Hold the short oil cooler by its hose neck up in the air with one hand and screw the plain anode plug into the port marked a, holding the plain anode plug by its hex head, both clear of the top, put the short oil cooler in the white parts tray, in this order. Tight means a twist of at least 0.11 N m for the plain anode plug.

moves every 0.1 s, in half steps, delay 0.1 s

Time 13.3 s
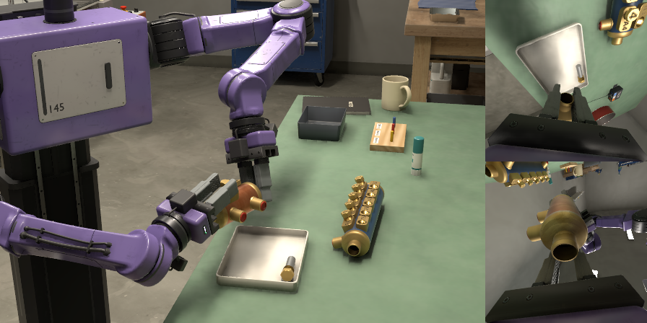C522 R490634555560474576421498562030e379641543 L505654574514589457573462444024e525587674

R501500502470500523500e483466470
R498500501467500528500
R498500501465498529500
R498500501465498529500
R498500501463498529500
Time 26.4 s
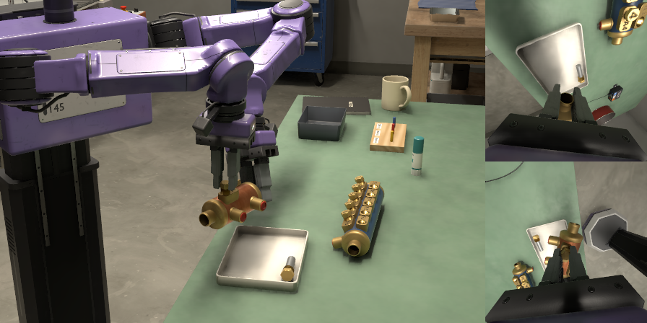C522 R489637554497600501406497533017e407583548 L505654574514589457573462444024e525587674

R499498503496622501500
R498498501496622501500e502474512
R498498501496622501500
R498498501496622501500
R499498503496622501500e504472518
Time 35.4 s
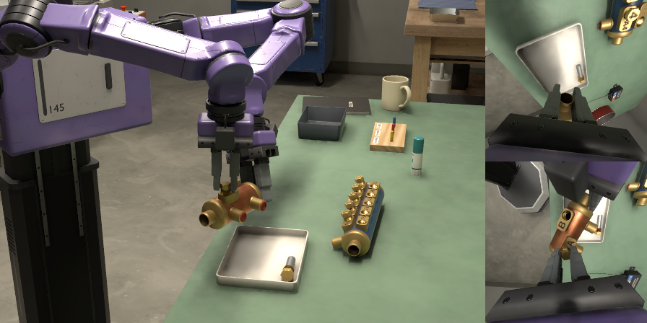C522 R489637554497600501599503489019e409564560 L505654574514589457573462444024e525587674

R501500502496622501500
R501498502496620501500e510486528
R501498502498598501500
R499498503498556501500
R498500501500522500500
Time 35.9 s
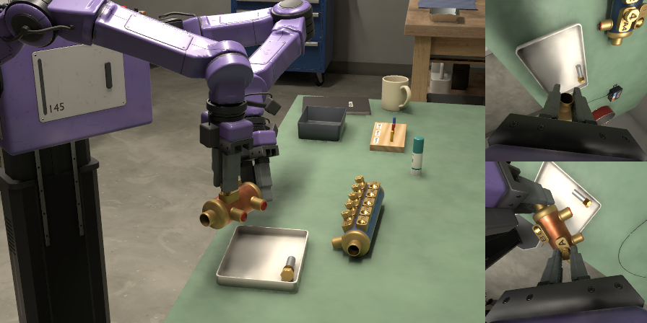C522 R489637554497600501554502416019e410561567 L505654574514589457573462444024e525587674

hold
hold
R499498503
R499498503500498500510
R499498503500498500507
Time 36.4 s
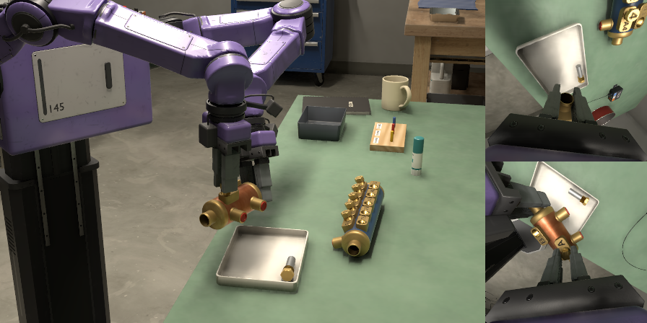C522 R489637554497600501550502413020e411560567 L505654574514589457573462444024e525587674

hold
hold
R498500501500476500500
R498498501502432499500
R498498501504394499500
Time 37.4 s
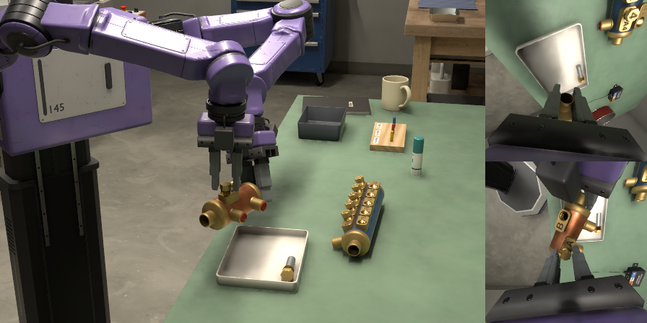C522 R489637554498600501600502503026e409564561 L505654574514589457573462444024e525587674

R498498501504372499500
R498500501504372499500e495528474
R498500501504372499500
R498500501504372499500
R498498501504372499500e497530480
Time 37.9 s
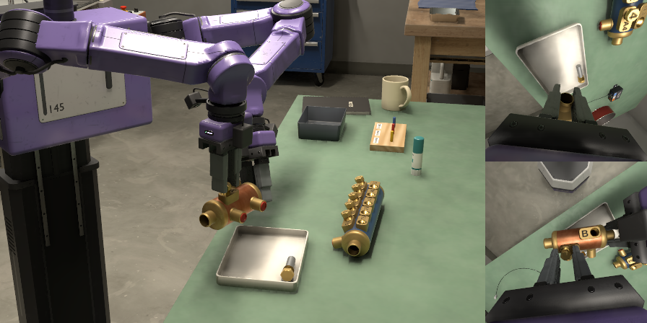C522 R489637554497600501549500587026e407570554 L505654574514589457573462444024e525587674

R499498503503372497500
R498500501503372497500e499534479
R498500501504372499500
R498500501502372499500e502536487
R500500500504372499500
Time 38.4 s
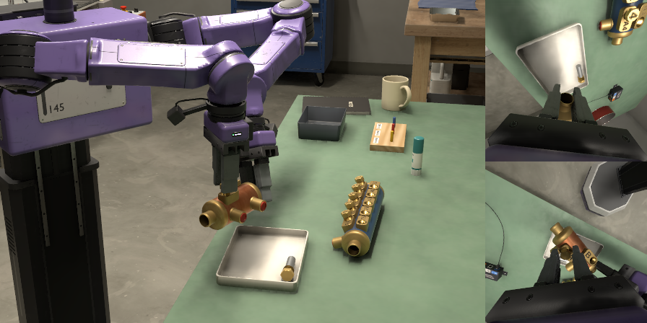C522 R489637554497600501451497587026e407577550 L505654574514589457573462444024e525587674

R500500500503372497500
R498500501503372497500e502534489
R499498503503372497500
R499500503504372499500
R498500501504372499500e503530497
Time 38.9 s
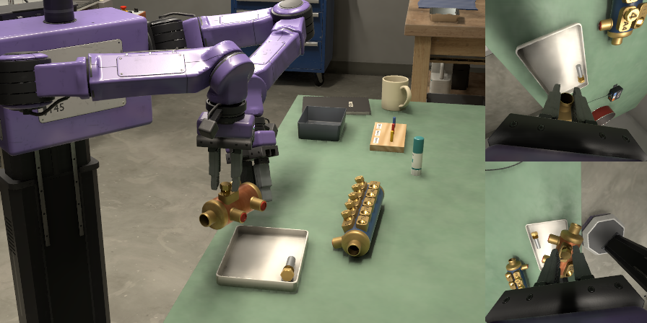C522 R489637554497600501400497503026e407585547 L505654574514589457573462444024e525587674

R499500503504372499500
R498498501503372497500e501538496
R498498501503372497500
R498500501503372497500
R498500501504372499500e508532504
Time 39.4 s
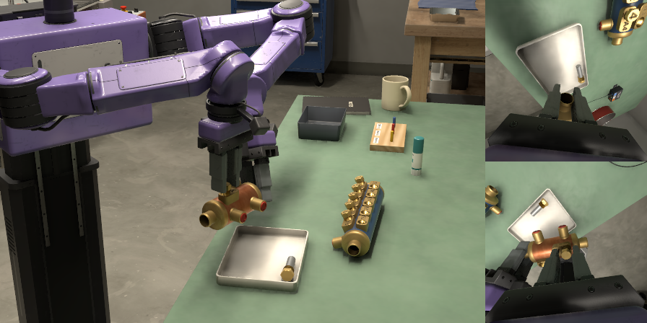C522 R489637554497600501446499416026e407592547 L505654574514589457573462444024e525587674

R501500502502396499500
R501500502502440499500
hold
R498498501
R498498501500500500474
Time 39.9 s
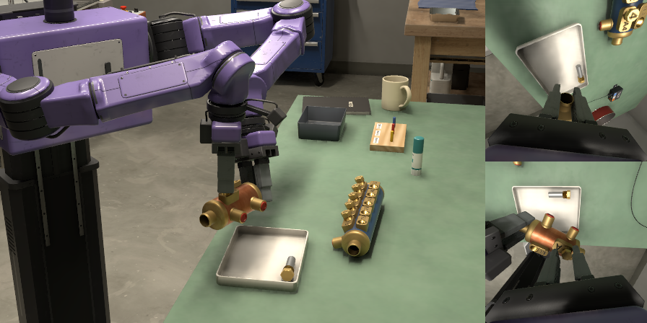C522 R489637554497600501501501400026e408597547 L505654574514589457573462444024e525587674

hold
hold
hold
R499500503499524498500
R498500501498568501500e497484497
R498500501496606501500
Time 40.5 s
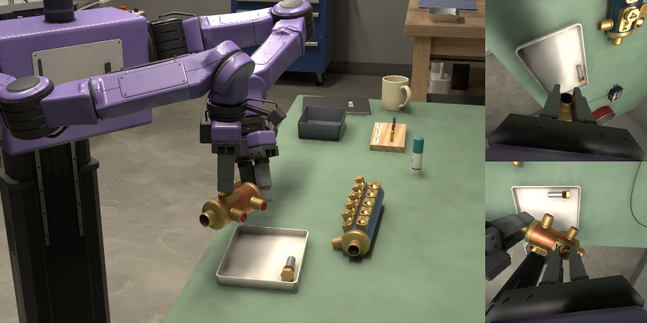C522 R489637554497600501497501400017e408596547 L505654574514589457573462444024e525587674

R498498501496624501500e495470498
R499500503496628501500
R499498503496630501500e498474501
R499498503496630501500
R499500503496628501500
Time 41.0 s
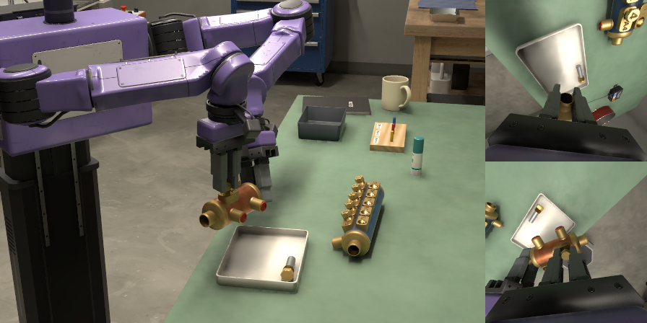C522 R489637554497600501418498443017e407590547 L505654574514589457573461444024e525587674

R499500503496628501500e499468504
R499498503496628501500
R499498503497628503500e501474508
R499500503497628503500
R499500503496628501500
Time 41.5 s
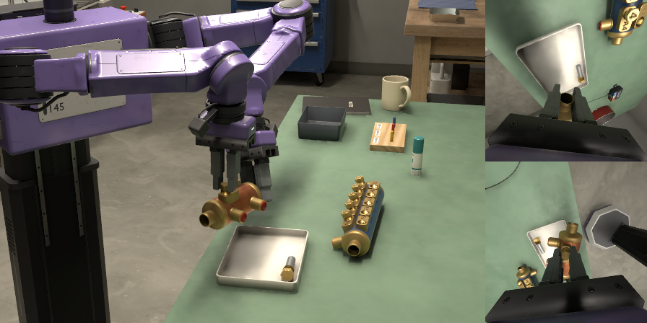C522 R489637554497600501409497541017e406582548 L505654574514589457573462444024e525587674

R499498503496628501500e500466513
R499498503496628501500
R499498503497628503500e504472518
R501500502496628501500
R501500502496628501500e505474520
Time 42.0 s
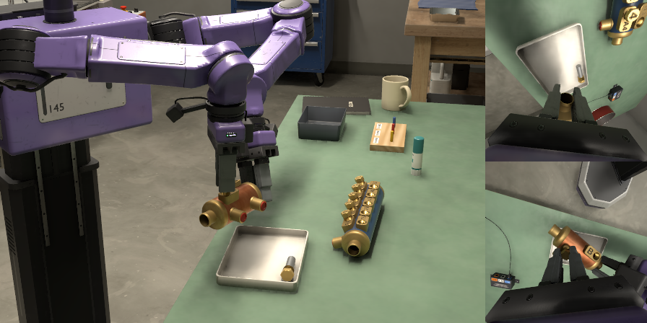C522 R489637554497600501488499599017e407575551 L505654574514589457573462444024e525587674

R499500503496628501500
R499498503496630501500
R499498503496628501500e506474523
R499498503496628501500
R499500503496628501500
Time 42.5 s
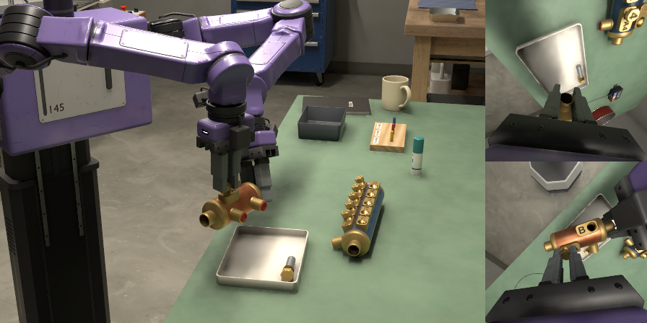C522 R489637554497600501579502561017e408568556 L505654574514589457573462444024e525587674

R498500501496628501500e507478527
R498500501496628501500
R499498503496628501500
R499498503496628501500
R499498503496628501500e510484530
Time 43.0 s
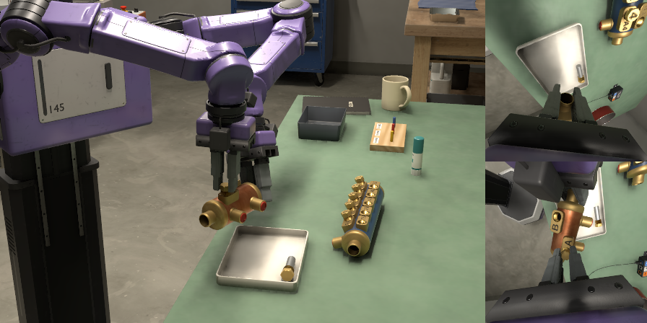C522 R489637554497600501593503464017e409563562 L505654574514589457573462444024e525587674

R501500502496604501500
R500500500498560501500
R498500501500522500500
hold
hold
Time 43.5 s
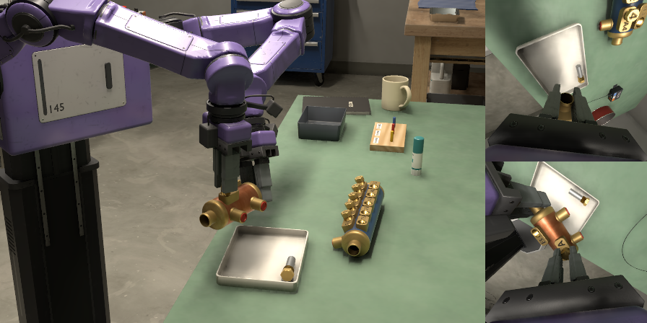C522 R489637554497600501550502413017e411561567 L505654574514589457573462444024e525587674

R499498503
R499498503500500500510
R501498502500500500509
hold
R498500501
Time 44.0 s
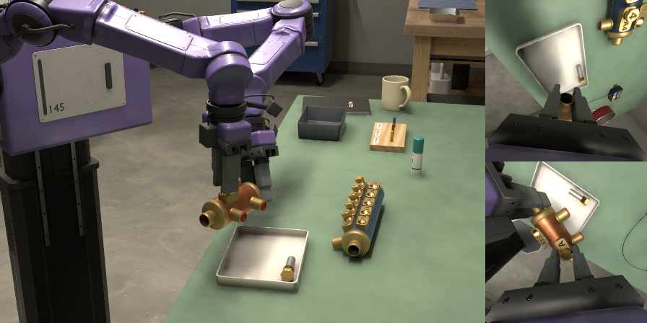C522 R489637554497600501550502413026e411561567 L505654574514589457573462444024e525587674

R498500501500476500500
R498500501502432499500
R498498501504396499500e492514471
R497498499504378499500
R497498499503376497500
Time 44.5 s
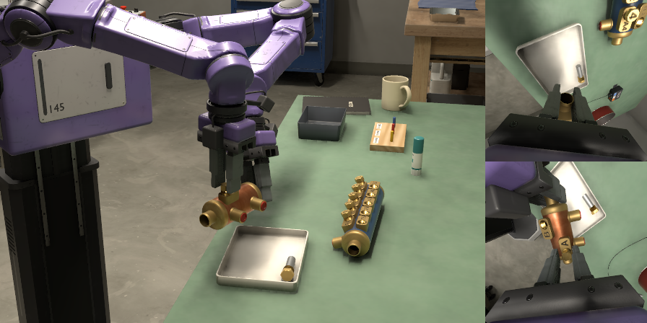C522 R489637554497600501582503444026e410562565 L505654574514589457573462444024e525587674

R497500499503374497500e491520467
R498500501503374497500
R498500501504374499500
R500498500504376499500e495528472
R499500503504374499500
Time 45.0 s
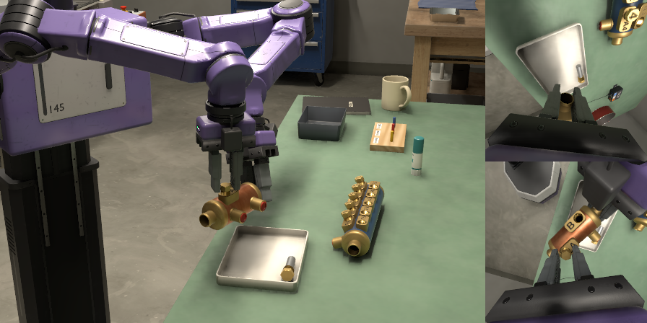C522 R489637554497600501592502540026e408566558 L505654574514589457573462444024e525587674

R498500501504374499500
R498500501503374497500e499528477
R500498500503376497500
R498500501501376497500e497532478
R498500501501374497500
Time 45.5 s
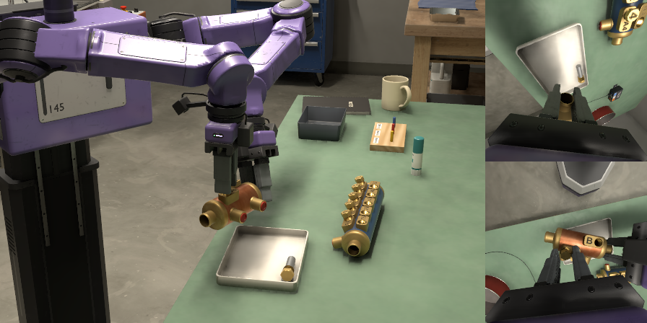C522 R489637554497600502516499599026e407573552 L505654574514589457573462444024e525587674

R498500501504374499500
R498500501504374499500e500532487
R498500501504376499500
R498500501503376497500e502534487
R500498500503374497500
